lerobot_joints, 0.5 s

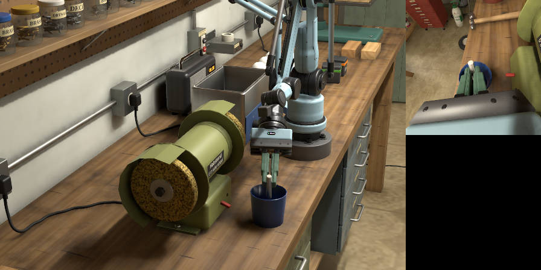R joints -42 9 151 21 43 152, 279 316 102, 39 66 -64, 87 -50 0, 9. Camera 895 1467 747, -34 -86 -38, -93 38 -2
{"j1.pos": -41.5, "j2.pos": 9.3, "j3.pos": 150.8, "j4.pos": 20.7, "j5.pos": 43.1, "j6.pos": 152.4, "grip.pos": 10}

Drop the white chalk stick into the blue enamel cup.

{"j1.pos": -41.6, "j2.pos": 12.4, "j3.pos": 154.1, "j4.pos": 20.5, "j5.pos": 43.4, "j6.pos": 152.5, "grip.pos": 22}
